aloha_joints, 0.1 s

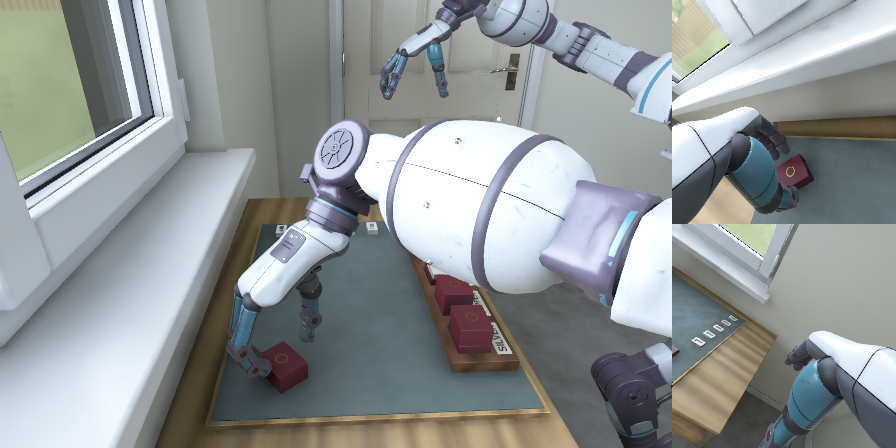R joints 82 99 -22 118 -89 74 -154, 589 -512 264, 0 0 -100, 100 0 0, 119, tips 21 -14 152, 30 130 154, 6 130 155. L joints 129 36 -93 90 56 -90 92, 897 175 65, -1 -1 -100, -80 -61 1, 54, tips 21 -21 153, 33 -95 155, 9 -96 155. Torso joints 275. Base. Camera 844 619 452, -4 -90 -44, -100 5 -1
[2.252, 0.623, -1.623, 1.575, 0.976, -1.569, 1.611, 0.45, 0.021, -0.021, 0.153, 0.033, -0.095, 0.155, 0.009, -0.096, 0.155, 1.426, 1.723, -0.392, 2.067, -1.554, 1.284, -2.689, 1.00, 0.021, -0.014, 0.152, 0.030, 0.130, 0.154, 0.006, 0.130, 0.155, 0.275, 0.000, 0.000, 0.000]

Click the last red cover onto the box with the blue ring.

[2.251, 0.622, -1.627, 1.579, 0.964, -1.570, 1.617, 0.45, 0.021, -0.021, 0.154, 0.033, -0.095, 0.155, 0.009, -0.095, 0.155, 1.426, 1.725, -0.394, 2.067, -1.552, 1.282, -2.690, 1.00, 0.021, -0.014, 0.152, 0.030, 0.130, 0.154, 0.006, 0.130, 0.155, 0.275, 0.000, 0.000, 0.000]
